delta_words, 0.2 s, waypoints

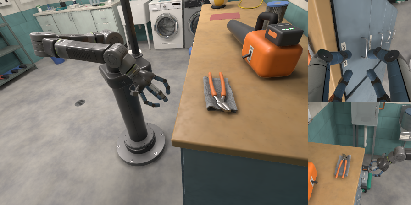R -23 423 538, 61 77 -17, -35 45 82, 51, tips 0 -33 146, 34 -1 147, 2 33 147, -34 0 146. Camera 624, -9 63 77, 99 13 0

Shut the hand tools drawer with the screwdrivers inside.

R left 13 up 29 away 5 tipaway 1 ccw 1 tipleft 3 open 1t500500500i500501500m499500500r500500500
